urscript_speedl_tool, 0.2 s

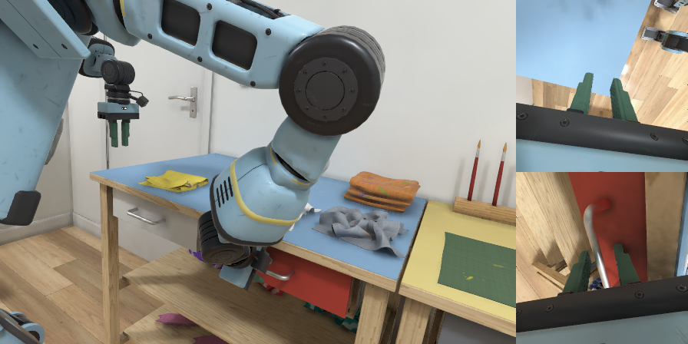R 42 359 607, 40 64 65, 34 -77 54, 33. L -414 174 956, 1 100 1, -50 1 -87, 26. Base. Camera 1058, 2 23 97, 100 -9 0

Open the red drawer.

speedl(in_tool([-0.003, 0.001, 0.023, 0.00, 0.00, 0.00]), a=5) # right
rq_move(177) # right
speedl(in_tool([0.000, 0.000, 0.000, 0.00, 0.00, 0.00]), a=5) # left
rq_move(195) # left
set_base([0.000, 0.000, 0.00])
